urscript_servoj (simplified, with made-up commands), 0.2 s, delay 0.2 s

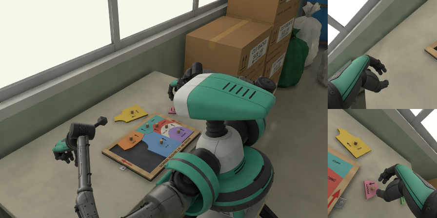R joints 145 91 -113 126 -106 75 -138, 494 -345 77, 1 0 -100, 100 -10 1, 22, tips 15 28 125, 24 65 125, 6 66 125, -10 40 66, -22 39 59. L joints 124 83 -83 122 81 -81 39, 502 310 131, 0 0 -100, -100 0 0, 22, tips 15 -29 125, 24 -66 126, 6 -66 125, -10 -40 66, -22 -39 60. Torso joints 134. Base. Camera -221 767 891, 48 -68 -55, -81 -59 1
right: servoj([2.5252, 1.5936, -1.9680, 2.2009, -1.8458, 1.3055, -2.4071])
right: rq_move(196)
right: set_thumb([0.015, 0.028, 0.125])
right: set_index([0.024, 0.065, 0.125])
right: set_middle([0.006, 0.066, 0.125])
right: set_ring([-0.010, 0.040, 0.066])
right: set_little([-0.022, 0.039, 0.059])
left: servoj([2.1566, 1.4489, -1.4481, 2.1279, 1.4205, -1.4112, 0.6846])
left: rq_move(197)
left: set_thumb([0.015, -0.029, 0.125])
left: set_index([0.024, -0.066, 0.126])
left: set_middle([0.006, -0.066, 0.125])
left: set_ring([-0.010, -0.040, 0.066])
left: set_little([-0.022, -0.039, 0.060])
set_torso([0.134])
set_base([0.000, 0.000, 0.0000])

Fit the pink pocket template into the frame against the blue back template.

right: servoj([2.4525, 1.6213, -2.0023, 2.2323, -1.9256, 1.2324, -2.3758])
right: rq_move(213)
right: set_thumb([0.015, 0.033, 0.125])
right: set_index([0.024, 0.061, 0.125])
right: set_middle([0.007, 0.063, 0.125])
right: set_ring([-0.010, 0.040, 0.065])
right: set_little([-0.022, 0.040, 0.059])
left: rq_move(196)
left: set_little([-0.021, -0.039, 0.059])
set_base([0.000, 0.000, -0.0002])
